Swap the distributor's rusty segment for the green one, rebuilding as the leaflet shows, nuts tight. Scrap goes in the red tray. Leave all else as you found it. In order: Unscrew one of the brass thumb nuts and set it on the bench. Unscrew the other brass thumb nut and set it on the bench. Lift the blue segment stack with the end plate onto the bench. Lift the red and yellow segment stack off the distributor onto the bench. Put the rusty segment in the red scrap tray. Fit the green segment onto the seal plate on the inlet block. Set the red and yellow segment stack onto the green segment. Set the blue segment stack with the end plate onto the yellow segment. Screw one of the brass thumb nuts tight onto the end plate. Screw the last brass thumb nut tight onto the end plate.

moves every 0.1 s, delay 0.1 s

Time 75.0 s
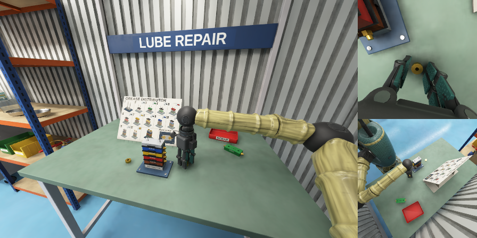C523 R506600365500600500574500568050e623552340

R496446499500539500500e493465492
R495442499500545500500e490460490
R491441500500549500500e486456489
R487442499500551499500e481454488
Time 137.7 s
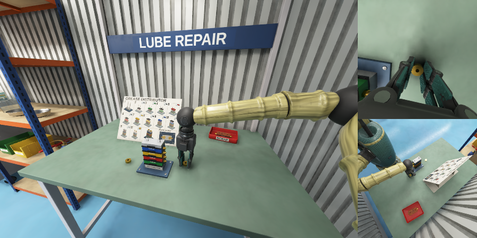C522 R506604366500600500595500468025e618524329

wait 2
R500497499
R500494500500499500500e501501500
R500483500500495500500e502499498
R499471500500490500500e501495495
R497457499500484500500e499491494
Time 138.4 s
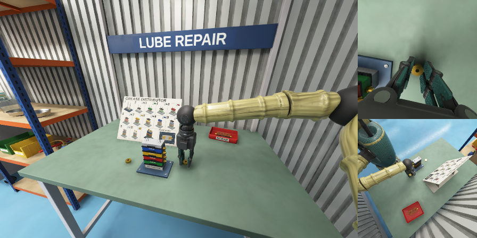C523 R506599365500600500596500474025e619523328

R495448500500479500500e497489494
R492444500499476500500e493488496
R488444499499474499500e488488500
R480448499500472499500e481488505
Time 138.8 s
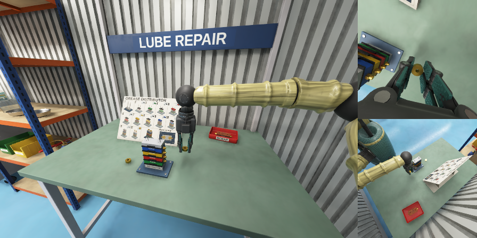C522 R503576365500600500600500506025e616518326

R471454499500470500500e474489509
R462466498500471500500e466491514
R455480497500473500500e460495518
R448495497500476500500e456499521
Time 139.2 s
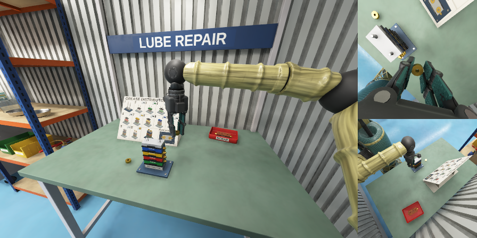C522 R490558364500600500588500547025e602514332

R445504497500478501500e454502521
R452507497500482501500e460503518
R462507497500485501500e468504514
R474506498501490501500e478504510
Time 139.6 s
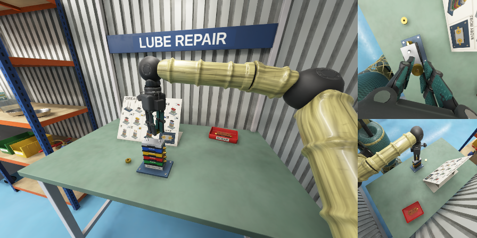C522 R469559363500600500570500572025e585515339

R483505499501493500500
R492503499500496500500
R497502500
R499501500
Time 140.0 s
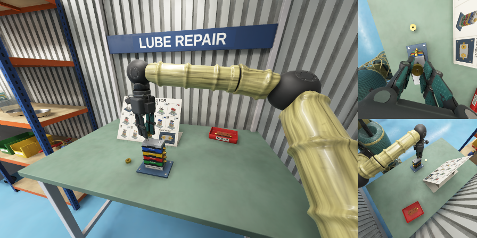C522 R463561362500600500562500578025e581516341

hold
hold
hold
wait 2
R499503500500496500500
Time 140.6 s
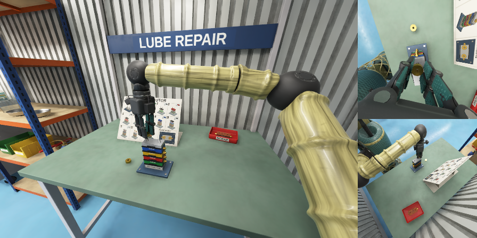C522 R463561362500600500563500578025e581516341

R499506500500492500500
R500506501500491500500
R500504500500490500500
R500504500500490500500
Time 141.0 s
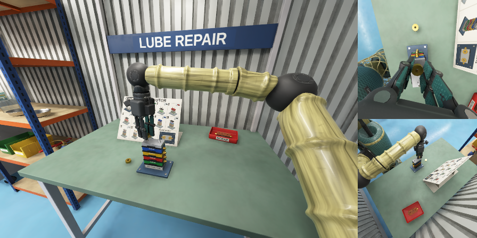C522 R463563363500600500553500585025e581518342

R499505500500490500500
R499505500500490501500
R500503499500490501500e501510505
R500503499500490500500
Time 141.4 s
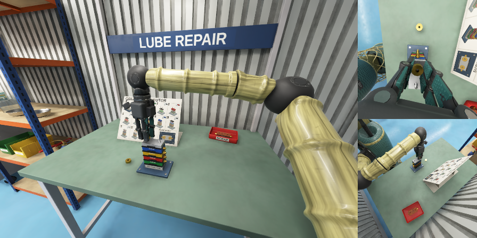C522 R463565363500600500538500592025e581521344

R500504499500491500500
R500502499500495500500
R500503499499498500500
hold
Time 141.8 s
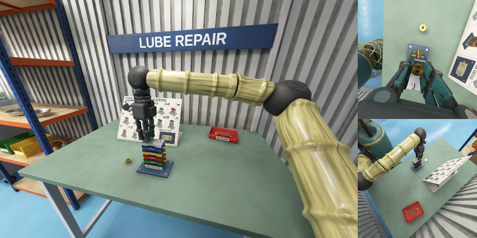C522 R463566363500600501530500595023e581522345

hold
R498502499499522500500
R498502499499545500500e499481489
R499502499500554500500
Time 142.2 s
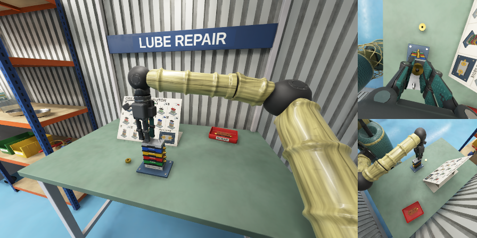C522 R463566363500600500550500586023e581518342

R499502499500555499500e497476485
R499502499499555499500
R499502499499556500500
R499502499500557500500e493473480
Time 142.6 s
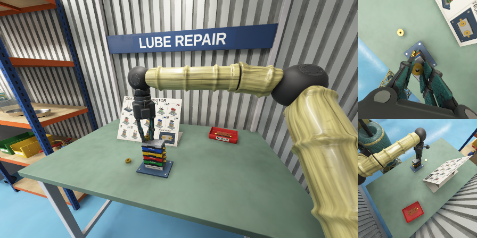C522 R463566363500600500599500511023e580507335

R499502499500557499500
R499502499500557499500e490472477
R499501499500557499500
R499501499500557499500e485472475
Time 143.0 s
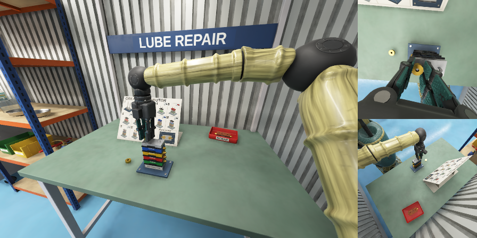C522 R463566363500600500580500441023e576495325

R499501499500558499500
R499501499500559499500
R499501499500560499500e477471469
R499501499499559499500
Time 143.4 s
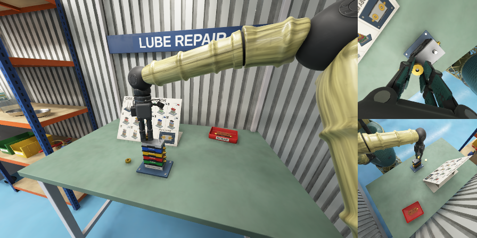C522 R463566363500600500493500400023e569483312

R499501499499559499500
R499501499500559499500
R499501499500559499500e466478465
R499501499499559499500
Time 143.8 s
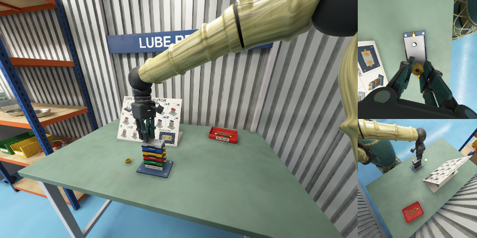C522 R463566363499600500418499443023e556472297

R499501499499559499500
R499501499500558498500
R499501499500559498500e454490464
R499501499500559499500
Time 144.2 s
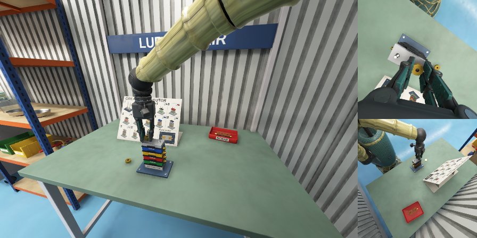C522 R464566363499600500402499518023e539465281

R499501499500559499500
R499501499499557498500e457499472
R499501499499552498500e477501487
R499501499500547499500e492501496
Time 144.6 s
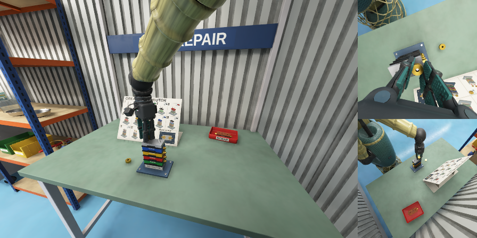C522 R464566363500600500459500591023e523465269

R499501499500545500500e497501499
R499501499499545500500e498500500
R499501499499545499500e499500500
R499501499499545499500e500500501
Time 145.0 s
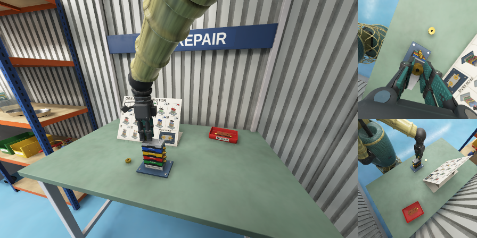C522 R464566363500600500526500597023e522465268

R500501500499545500500e500500501
R500501500500535500500e498500499
R500501500500517500500
hold
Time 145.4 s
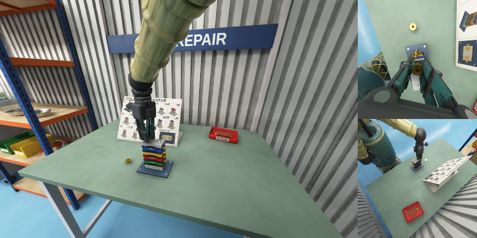C522 R464566363499600500569500573023e521465268

hold
R499501500500499500511
hold
hold
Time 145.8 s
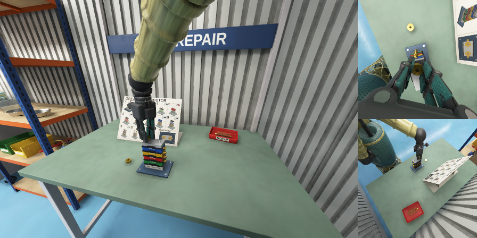C522 R464566363500600501569500573029e521465268

hold
R501499499500496500500
R500500499500475500500e522499515
R500500500500453500500
